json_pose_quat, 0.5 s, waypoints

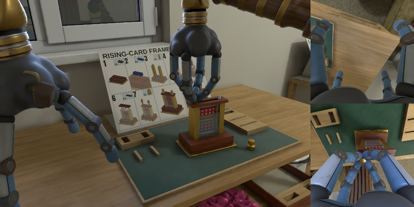R 618 -237 925, 0 1 -100, -86 -51 0, 10, tips 0 -14 178, 16 -2 178, 3 15 178, -14 2 178. L 547 144 906, 1 -10 -100, -83 56 -7, 195, tips 0 110 179, 110 0 179, 0 -110 179, -110 0 179. Base. Camera 154 155 1127, 81 -47 -35, -52 -85 -5
{"right": {"position": [0.618, -0.237, 0.925], "rotation": [0.002, -0.869, 0.495, 0.002], "gripper": 0.010, "thumb": [0.000, -0.014, 0.178], "index": [0.016, -0.002, 0.178], "middle": [0.003, 0.015, 0.178], "ring": [-0.014, 0.002, 0.178]}, "left": {"position": [0.547, 0.144, 0.906], "rotation": [0.017, 0.469, -0.882, 0.047], "gripper": 0.195, "thumb": [0.000, 0.110, 0.179], "index": [0.110, 0.000, 0.179], "middle": [0.000, -0.110, 0.179], "ring": [-0.110, 0.000, 0.179]}, "base": [0.000, 0.000, 0.000]}

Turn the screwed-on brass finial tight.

{"right": {"position": [0.617, -0.237, 0.924], "rotation": [0.001, -0.863, 0.505, 0.000], "gripper": 0.000, "thumb": [0.000, -0.012, 0.177], "index": [0.012, 0.000, 0.176], "middle": [0.002, 0.012, 0.176], "ring": [-0.011, 0.001, 0.177]}, "left": {"position": [0.546, 0.144, 0.906]}}
